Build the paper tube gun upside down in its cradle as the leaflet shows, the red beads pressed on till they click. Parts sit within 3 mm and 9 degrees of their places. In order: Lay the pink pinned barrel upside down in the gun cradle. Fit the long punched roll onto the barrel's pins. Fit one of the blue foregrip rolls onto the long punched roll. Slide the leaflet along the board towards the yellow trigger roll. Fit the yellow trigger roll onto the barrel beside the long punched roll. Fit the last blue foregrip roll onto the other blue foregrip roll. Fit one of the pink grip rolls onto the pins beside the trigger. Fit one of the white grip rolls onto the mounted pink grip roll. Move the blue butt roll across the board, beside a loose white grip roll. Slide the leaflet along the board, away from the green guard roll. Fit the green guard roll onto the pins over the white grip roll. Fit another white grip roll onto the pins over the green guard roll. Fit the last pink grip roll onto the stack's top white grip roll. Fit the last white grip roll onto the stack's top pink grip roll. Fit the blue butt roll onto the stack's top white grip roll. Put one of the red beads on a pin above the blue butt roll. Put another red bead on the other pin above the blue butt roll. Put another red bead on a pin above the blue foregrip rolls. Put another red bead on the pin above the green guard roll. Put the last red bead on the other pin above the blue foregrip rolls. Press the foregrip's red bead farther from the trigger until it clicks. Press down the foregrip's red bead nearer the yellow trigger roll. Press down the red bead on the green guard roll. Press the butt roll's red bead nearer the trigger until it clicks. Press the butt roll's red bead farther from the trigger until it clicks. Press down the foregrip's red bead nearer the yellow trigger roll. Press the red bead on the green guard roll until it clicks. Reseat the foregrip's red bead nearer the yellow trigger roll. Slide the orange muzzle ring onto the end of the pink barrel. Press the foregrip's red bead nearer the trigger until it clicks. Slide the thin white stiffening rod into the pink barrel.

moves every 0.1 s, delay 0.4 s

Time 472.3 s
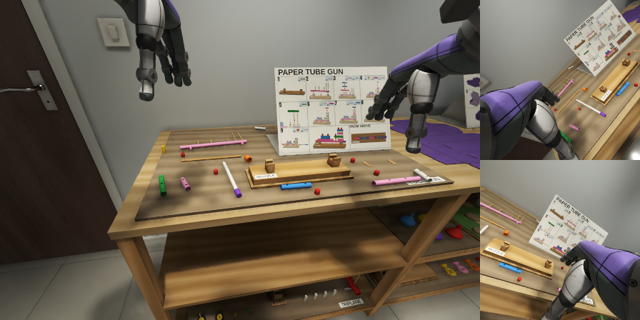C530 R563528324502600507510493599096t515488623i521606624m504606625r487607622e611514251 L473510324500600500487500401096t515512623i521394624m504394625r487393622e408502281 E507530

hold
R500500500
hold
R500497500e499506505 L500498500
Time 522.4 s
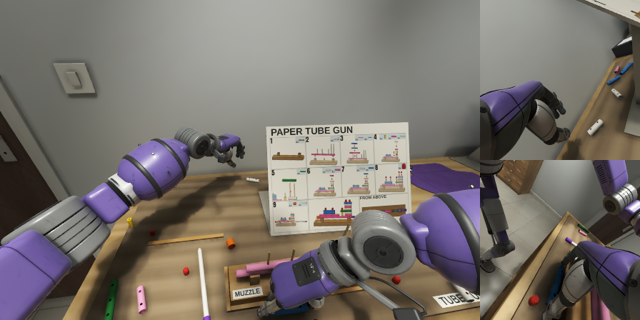C530 R523607292499599510401500489064t515493625i515600625m506544574r490540566e607527263 L496583393523591536452542423027t515474624i523432626m506432625r490460566e431561297 E507530

R500501501 L504491492490494498500t500507500m500493500
R500501501t500503500i500496500 L507485487485492497500i500495500m500495500
Rt500503500i500496500 L508483484482490495500
Rt500504500i500496500 L508482482479488493500e507483507
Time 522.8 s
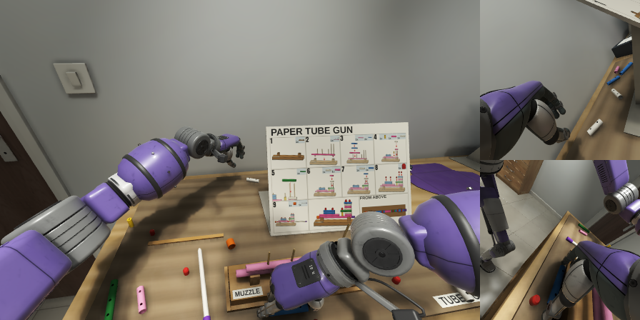C530 R523607292499599510401500489063t515494625i515600626m506544574r490540566e607527263 L496583393523591535452542423028t515474624i523432626m506432625r490460566e431561297 E507530

Ri500496500 L507484482479488492500
Rt500503500i500496500 L508484481478488491500
Rt500504500i500495500 L508487480479488490500
Rt500499500i500499500 L507490480480488488500
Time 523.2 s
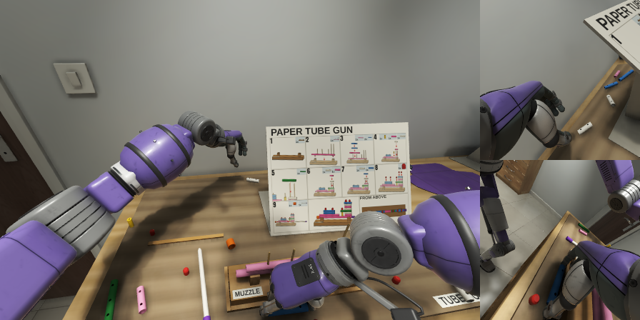C530 R523608292499599510401500489056t515498625i515594626m506544574r490540566e606527264 L499577387525595518465526410040t515481624i523426626m506426625r490460566e433558299 E507530

R500500500t500505501i500496501m500500499r500500499 L507494480481488487500
R500497500t500510501i500491501m500500497r500500497 L507497480481488485500
R500492500t500514501i500487501 L507500480482487484500
R500485500m500500497r500500497 L506502480484487484500
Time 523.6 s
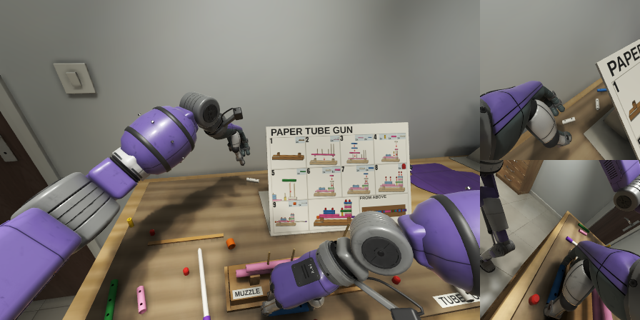C530 R523608292499599510401500489052t515500624i515591625m506544574r490540566e606527264 L502571378537593494483500401040t515481624i523426626m506426625r490460566e436553301 E507530

R500478499i501488500m500500497r500500497 L506505479484488483500
R499468502m500500497r500500497 L506506479486489482500
R498458507501499500500t501511500m500500497r500500497e501482494 L506508480488489483500
R497454512i500491500m500500497r500501497e499480496 L504507483490490485500
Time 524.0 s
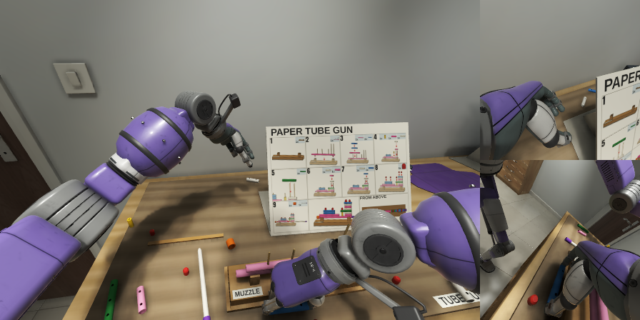C530 R523605292499599510401500489049t515502625i515589626m506544571r490540563e607527263 L506570369558579480499477403040t515481624i523426626m506426625r490460566e435556300 E507530

R497456515501499500500e496482499 L504506486492492487500
R496463519502499500500m500500497r500501498e494486502 L504506488494493488500e490517489
R496473521503499500500e492490506 L503504491496495491500e492513490
R495486521502499500500i501490500m500501498r500501498e492496509 L501502495498497495500
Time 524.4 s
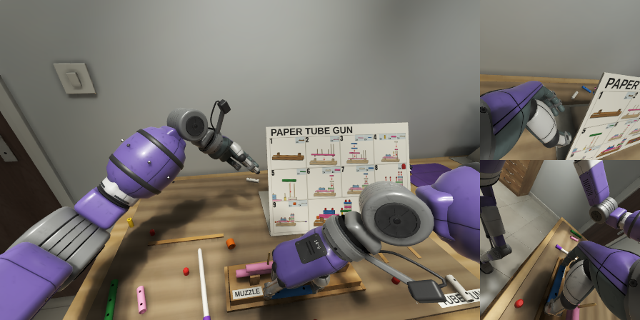C530 R522591294499599511401500489047t515504625i515588626m506544567r490541560e608522260 L509572361579558479506458409040t515481624i523426626m506426625r490460566e431566295 E507530

R496497519502499500500e492501510 L501501498
R498503512e495503507
R499502505e499501502
Re500499500
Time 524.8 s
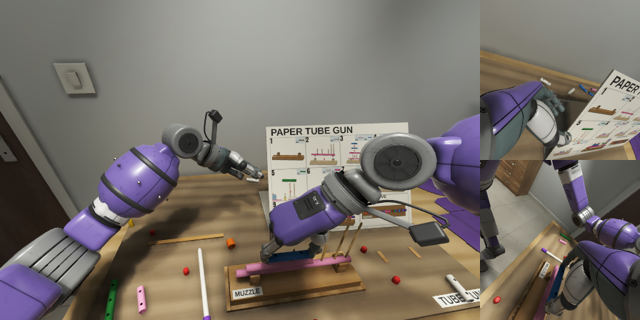C530 R521577302498599514401500487047t516504625i515588626m506544564r490542557e606516261 L511573356588544483508450414040t515481624i523426626m506426625r490460566e427573291 E507530

hold
Rt499508500i500492500m500500499r500501500 L501501500
Rt499506500i500495500 L504503499
R500501500t499504500i500496500 L508504498
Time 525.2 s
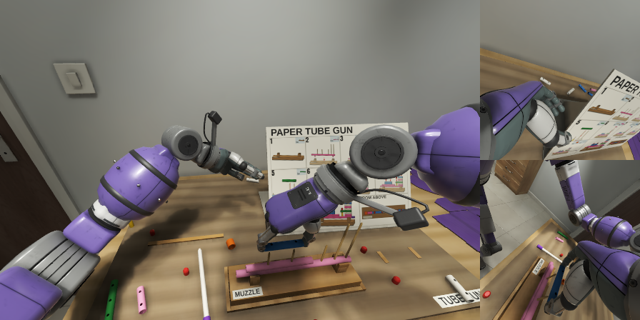C530 R520578306498599515401500487047t516504625i515587626m506545563r490543556e604516264 L511573356588544483508450414040t515481624i523426626m506426625r490460566e427573290 E507530

R500502500t500503500i500497500m500500501 L511505498
Ri500497500r500499501 L511505498
R500501500t501502501i500498501m500500502r500499502 L510505498
R500501500m500500502 L511505498
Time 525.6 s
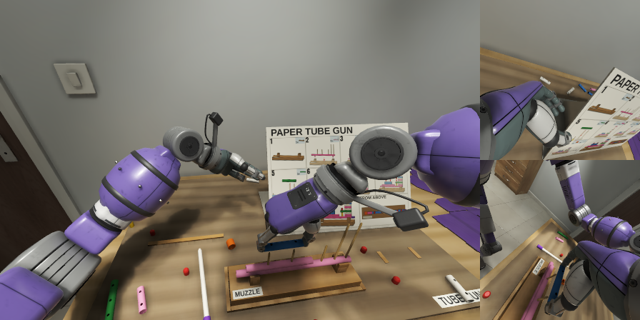C530 R520578306498599515401500487048t515504625i515588626m506545563r490543556e604516264 L512574356588544483508450414040t515481624i523426626m506426625r490460566e427574290 E507530

R500502500t500505500i500495500m500499502r500499502 L511505498
R500502500i500495500m500499502 L511505498
Rt500505500i500496500 L510505497
Rm500500501r500500501 L510505498
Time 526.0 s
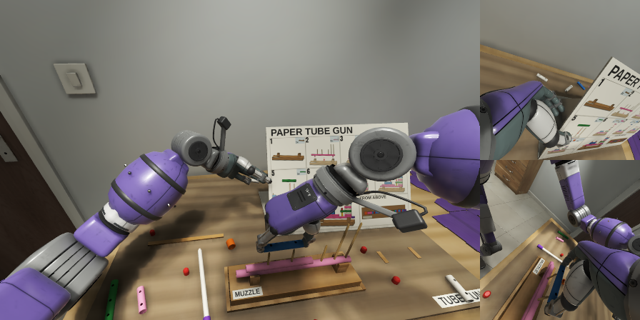C530 R520578306498599515401500487050t515502625i515589626m506545564r490543557e604516264 L517576355588544483508450414040t515481624i523426626m506426625r490460566e430575290 E507530

Rm500500501
L502501500
Rt500504500
Rm500500501r500500501
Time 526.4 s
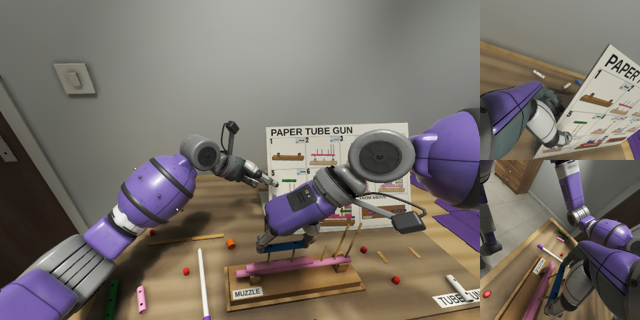C530 R520579306498599515401500487049t515502624i515589626m506544566r490542559e604516264 L521578354588544483508450414040t515481624i523426626m506426625r490460566e432576290 E507530

hold
R500500500499499501500
R500500500499498502500
R500501500
R500503500
R500504500
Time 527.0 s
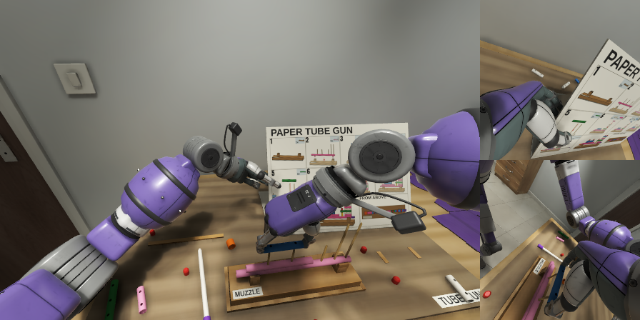C530 R519579306498599515401500487049t515502624i515589626m506544568r490542560e604517264 L522579354588544483508450414040t515481624i523426626m506426625r490460566e433577290 E507530

R500504500
R500503500
R500503500
R500503500
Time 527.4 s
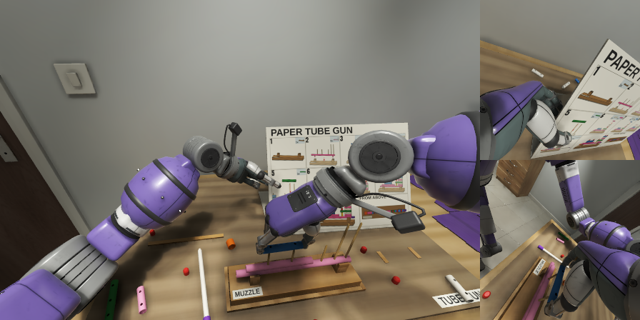C530 R519580306496599514401498485049t515502624i515589626m506544568r490542560e604518264 L522579354588544483508450414040t515481624i523426626m506426625r490460566e433577290 E507530

R500504500
R500504500
R500506500
R500500500
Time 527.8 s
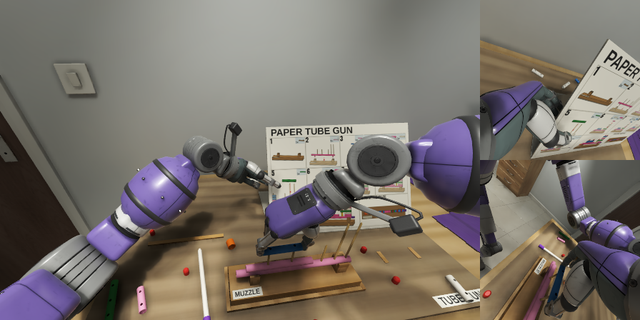C530 R519581306496599515401498485049t515502624i515589626m506544568r490542560e604519265 L522579354588544483508450414040t515481624i523426626m506426625r490460566e433577290 E507530

hold
R500497500
hold
hold
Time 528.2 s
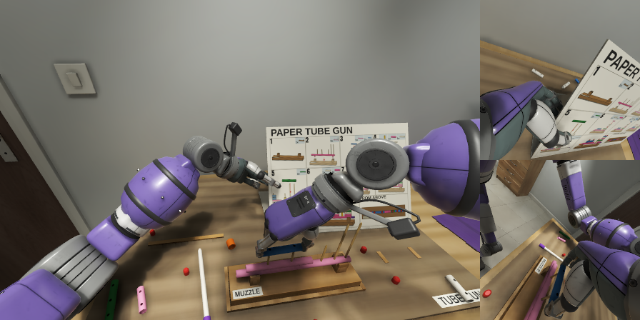C530 R519583306496599515401498485050t515502624i515589626m506544568r490542560e604519265 L522579354588544483508450414040t515481624i523426626m506426625r490460566e433577290 E507530

hold
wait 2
R501501500
R501503500
R500505500
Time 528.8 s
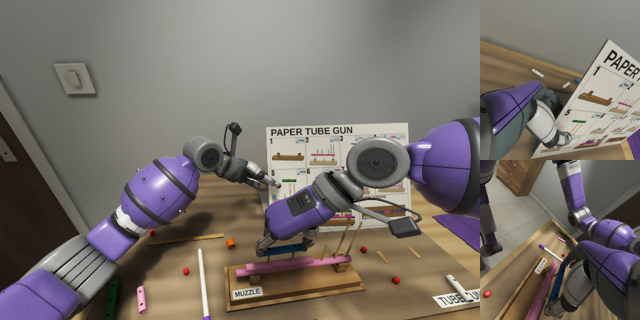C530 R519582306496599515401498485050t515502624i515589626m506544568r490542560e604519265 L522579354588544483508450414040t515481624i523426626m506426625r490460566e433577290 E507530

R500506500
R500506500
R500506500
R500506500
R500506500
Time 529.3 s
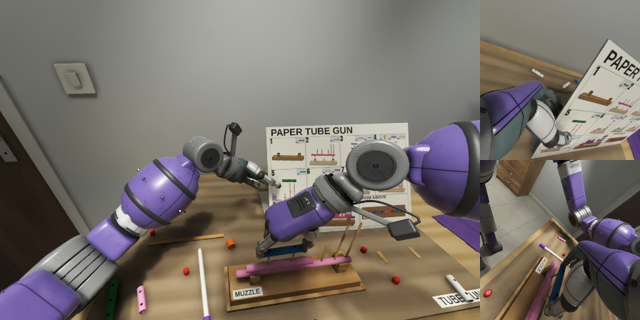C530 R519583306496599515401498485050t515502624i515589626m506544568r490542560e604520265 L522579354588544483508450414040t515481624i523426626m506426625r490460566e433577290 E507530

R500506500
R500506500
R500506500
R500506500
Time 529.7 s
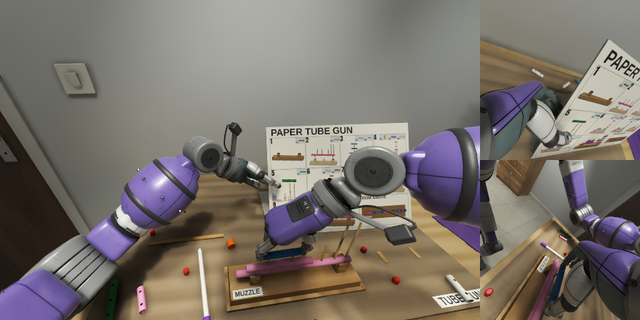C530 R520585306496599515401498485050t515502624i515590626m506544568r490542560e604521265 L522579354588544483508450414040t515481624i523426626m506426625r490460566e433577290 E507530

R500506500
R500506500
R500505500
R500503500
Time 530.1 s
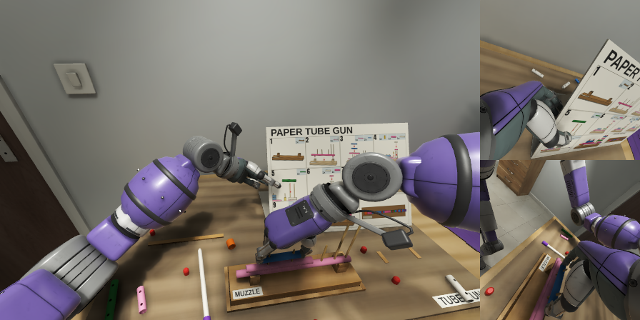C530 R520588306496599515401498485050t515502624i515589626m506544568r490542560e604522265 L522579354588544483508450414040t515481624i523426626m506426625r490460566e433577290 E507530

hold
hold
hold
hold
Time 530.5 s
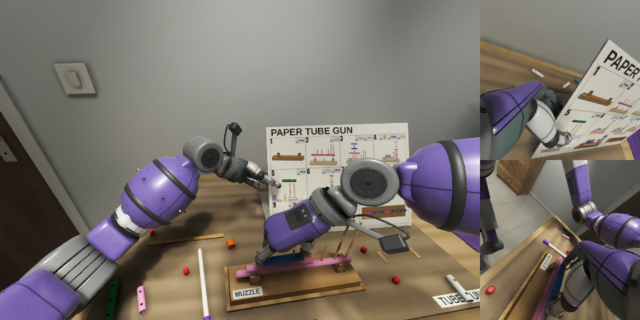C530 R520589306496599515401498485050t515502624i515589626m506544568r490542560e604523266 L522579354588544483508450414040t515481624i523426626m506426625r490460566e433577290 E507530

Rt501504501i500497500 Lt500497500i500503500m500503500
Rt500502500i500499500 Lt500494500i500506500m500505500
Rt500499500i500501500 Li500506500m500505500
Ri500501500 Lt500495500i500506500m500505500
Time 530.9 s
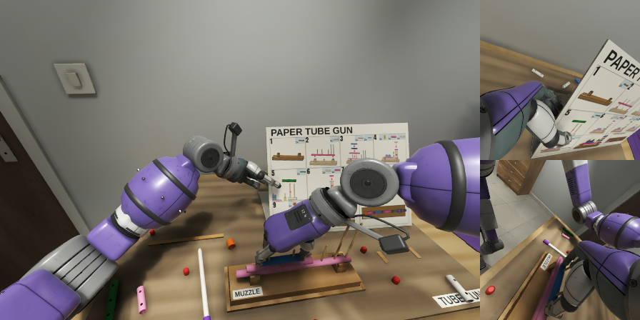C530 R520590306496599515401498485050t515502624i515589626m506544568r490542560e604523266 L522579354588544483508450414040t515481624i523426626m506426625r490460566e433577290 E507530

Rt500498500i500502500 Lt500496500i500506500m500505500
Rt500497500i500503500 Lt500496500i500506500m500505500
Rt500495500i500505500m500500501 Lt500496500i500506500m500505500
Rt500493500i500506500m500500503r500499503 Lt500495500i500506500m500505500
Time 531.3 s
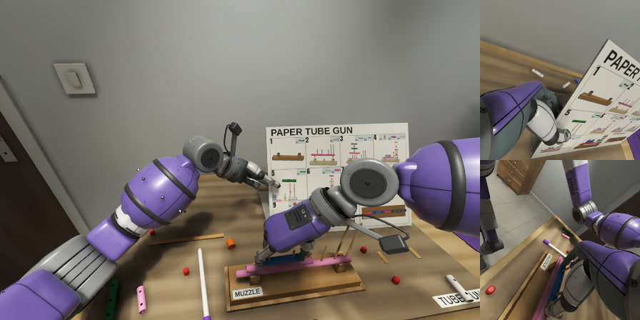C530 R520590306496599515401499485052t515501624i515591625m506544568r490542560e604523266 L522579354588544483508450414029t515475624i523432626m506431625r490460566e433577290 E507530

Rt501494500i500505500m500500503r500499504 Lt500495500i500506500m500505500
Rt501497500m500500505r500499504 Lt500495500i500507500m500506500
Lt500495500i500507500m500506500
Rt500501500r500500502 Lt500495500i500506499m500506500
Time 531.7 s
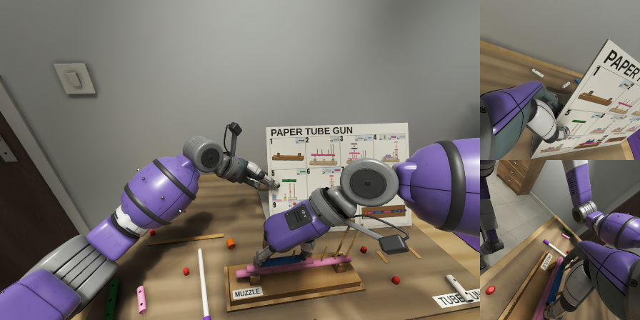C530 R520590306496599515401499485059t514496624i515596625m506544569r490542561e604523266 L522579354588544483508450414017t515470625i523439626m506437626r490460566e433577290 E507530

Rr500500501 Lt499495500m500506500
Rt500502500 Lt500498500i500503499m500502500
Lt500495498i499505499m500501499
Lt501490496i498507498m499503497r500500497
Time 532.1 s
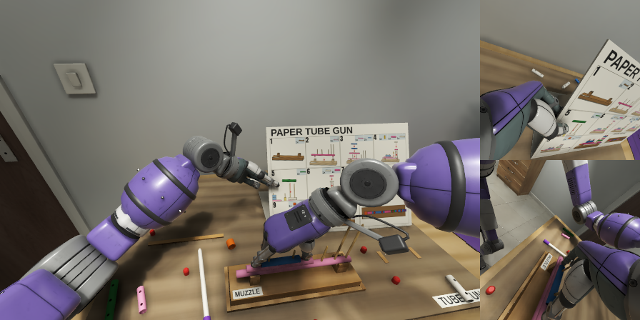C530 R520590306496599515401498485065t515492624i515599625m506544574r490540565e604523266 L522579354588544483508450414004t516464625i524447627m506444626r490460566e433577290 E507530

R500499500t500501501 L499500500t501488495i498508497m499504497
R501488499499501500500e501492497 L493500502500501500500r500500497
R504475498499502500500e505485491 L485500503500502500500r500500497
R514465490499509500500 L477499505500502500500
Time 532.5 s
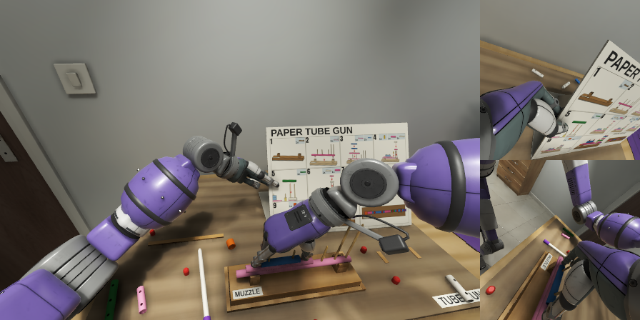C530 R520590306496599515401498485063t515493624i515599625m506544574r490540566e604523266 L522579354588544483508450414000t515463625i524448626m507447625r490460566e433577290 E507530

R525464482499517500500 L474499505500502500500r500500497
R536468474498523500500 L473500505500503500500
R542473470497527500500e533505439 L473500506500503500500r500499497
R543477471496529500500e530520439 L473500506500503500500
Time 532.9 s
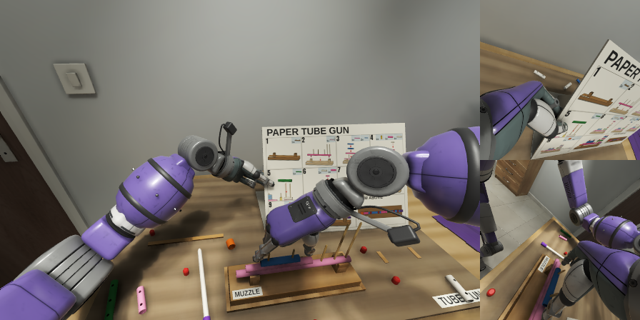C530 R521583305497599514401498487062t515494625i515599625m506544574r490540566e604520264 L518579354588544481506450414000t515462624i525449626m506448624r490460561e432576290 E507530

R545478475496530500500e524525440 L472499506500503500500
R543481485496529501500e515522450 L473499506m500502499r500499498
R541484496496529501500e509518462 L473500506500502500500
R541487508497530501500e504513475 L473500505500502500500
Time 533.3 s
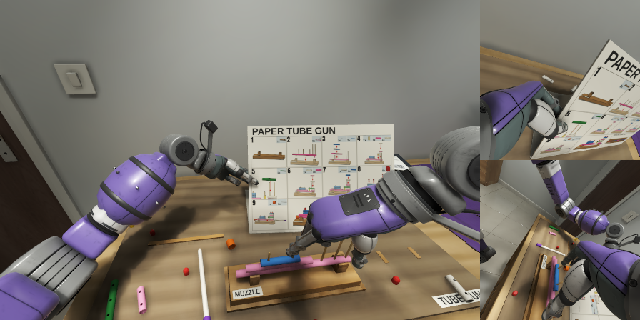C530 R536570294501599511402498522062t515494625i515599625m506544574r490540566e616517245 L507579357587544478503450413000t515462624i525449626m506448624r490459558e426575289 E507530

R539489518497529501500 L474500504
R537490525497528501500 L476499503500501500500
R534492528498526501500 L480500502i497508497r500499500
R529494527499523501500 L488500501
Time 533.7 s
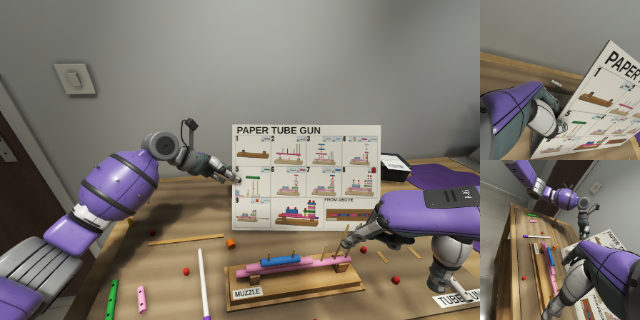C530 R553563289502600506420498560062t515494625i515599625m506544574r490540566e624526223 L496579359586544475500450413000t515462624i525449626m506448624r490458556e421574287 E507530

R525494523499520501500
R520495518499516501500
R515497513500512501500
R509498508500507500500
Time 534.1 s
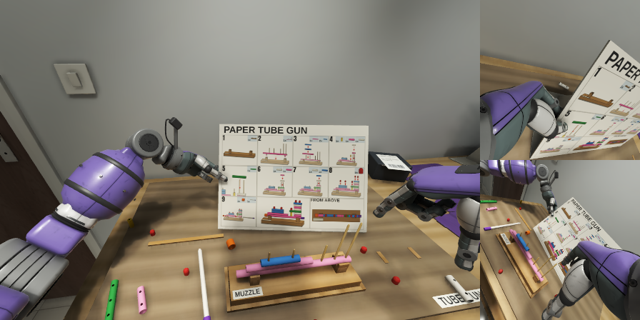C530 R568559299501600501449499586062t515494625i515599625m506544574r490540566e624528220 L487579360586544474499450413000t515462624i524449626m506448624r490457556e417572286 E507530

hold
hold
hold
R505504506500506500500t500502500i500495500 L491500500
